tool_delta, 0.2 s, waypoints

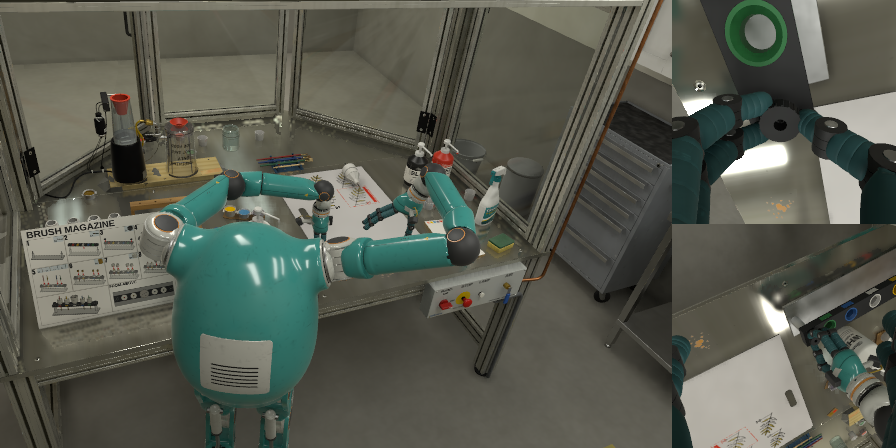R 264 991 1368, -41 91 6, -90 -39 -17, 126, tips 0 -75 146, 12 74 147, -12 74 147. L 63 1208 1529, 0 100 0, -14 0 99, 15, tips 0 16 144, 12 -16 145, -12 -16 146. Base. Camera 1334, 6 58 81, 99 -11 0

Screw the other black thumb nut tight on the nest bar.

R500500500t500500500i500500500m500500500 L499500499500500555485t500482491i500515494m500515494 B500500500
